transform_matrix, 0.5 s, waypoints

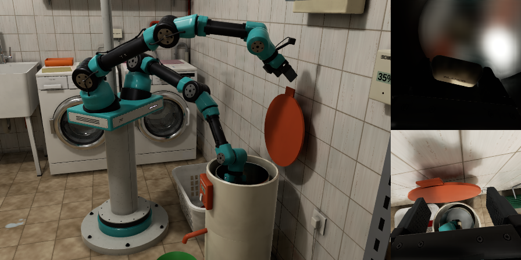R 910 -23 1061, 52 48 -70, 68 -74 0, 94. L 733 -67 467, 9 -27 -96, 74 66 -12, 81. Camera 1198 -1411 1302, -42 84 -34, 89 45 1
right matrix: 0.518 0.678 0.522 0.910 0.475 -0.735 0.483 -0.023 0.711 -0.003 -0.703 1.061; gripper: 0.094
left matrix: -0.669 0.738 0.088 0.733 0.698 0.665 -0.268 -0.067 -0.256 -0.118 -0.960 0.467; gripper: 0.081

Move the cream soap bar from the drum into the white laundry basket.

right matrix: 0.518 0.678 0.522 0.909 0.475 -0.735 0.483 -0.023 0.712 -0.002 -0.703 1.061
left matrix: -0.670 0.737 0.084 0.727 0.698 0.665 -0.268 -0.061 -0.253 -0.121 -0.960 0.642; gripper: 0.076
